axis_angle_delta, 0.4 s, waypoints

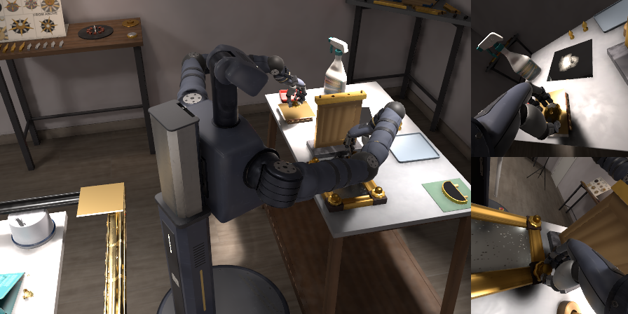R 602 -20 805, 0 0 -100, -53 85 0, 19, tips 15 29 125, 22 64 126, 4 62 126, -12 63 121, -28 64 110. L 607 337 850, 0 0 -100, -100 1 0, 40, tips 15 -20 124, 21 -74 125, 4 -75 125, -12 -69 122, -28 -71 109. Base. Camera -561 -975 1887, 44 67 -60, 83 -56 -2

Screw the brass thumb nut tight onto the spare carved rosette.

right position: 0.0 0.0 -0.1; rotation: -0.01 -0.01 -1.00 19.7; gripper: 0.3; thumb: 0.1 1.1 -0.4; index: -0.1 -0.7 -0.2; middle: 0.0 -0.1 -0.1; ring: 0.0 -0.4 0.0; little: 0.0 -0.3 0.0
left position: 0.0 -0.1 0.0; gripper: 2.5; thumb: 0.1 -1.4 -0.3; index: 0.0 0.9 -0.2; middle: 0.0 0.5 -0.1; ring: 0.0 -0.1 0.0; little: 0.0 0.0 0.0
